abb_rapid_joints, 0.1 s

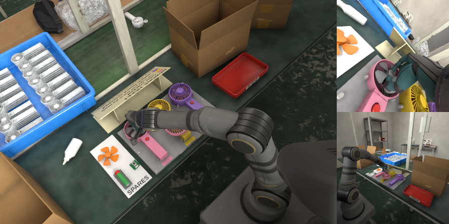R joints -23 16 -3 107 -37 21 51, 542 149 37, 10 0 -100, 100 1 10, 10, tips 15 22 92, 15 51 93, 6 38 53. Torso joints 334. Base. Camera -3 350 922, 47 -31 -83, -66 -74 -10
MoveAbsJ [-23.1,15.5,-2.8,106.5,-37.1,21.3,50.8], vmax, fine, tool0;
g_MoveTo 9.8;
Set_thumb [15.3,22.1,92.1];
Set_index [14.8,51.5,92.5];
Set_middle [5.6,37.6,52.6];
Set_torso [334.4];
Set_base [0.0,0.0,0.0];

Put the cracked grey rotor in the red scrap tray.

MoveAbsJ [-22.9,16.2,-3.0,105.4,-37.2,21.0,50.7], vmax, fine, tool0;
g_MoveTo 0.0;
Set_thumb [17.8,47.3,76.7];
Set_index [19.1,32.3,77.0];
Set_middle [5.6,37.6,52.5];
Set_base [-0.1,0.0,0.0];
